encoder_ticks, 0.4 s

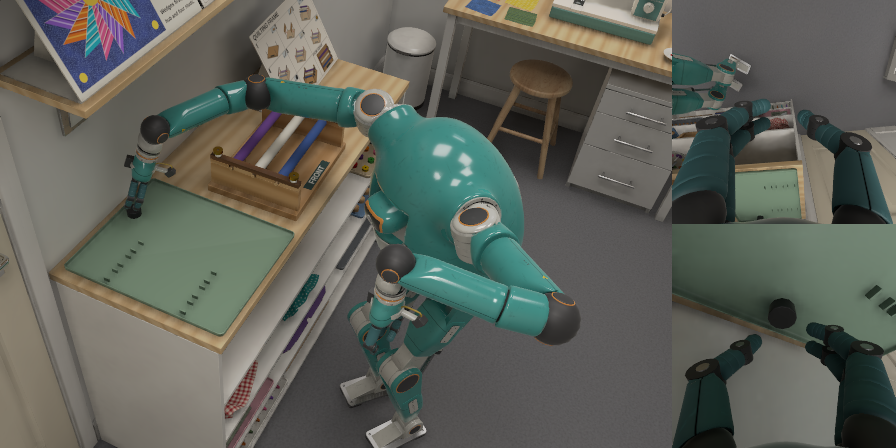R joints 85 66 -60 64 -105 73 127, 675 -419 68, 32 -10 -94, 31 95 1, 49, tips 0 -34 145, 12 32 146, -12 32 147. L joints 94 106 -55 126 -66 95 77, 354 342 218, -1 0 -100, 87 50 -1, 30, tips 0 24 146, 12 -23 147, -12 -23 147. Torso joints 432. Base. Camera 911 1046 1403, -37 -61 -70, -89 44 8
3016,2798,1371,2780,853,2878,3489,49,0,-34,145,12,32,146,-12,32,147,3122,3254,1421,3479,1298,3133,2920,30,0,24,146,12,-23,147,-12,-23,147,432,0,0,2048

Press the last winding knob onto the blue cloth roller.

3000,2795,1369,2782,847,2860,3493,49,0,-34,145,12,32,146,-12,32,147,3122,3253,1421,3479,1297,3133,2920,29,0,24,146,12,-22,147,-12,-22,147,432,0,0,2048
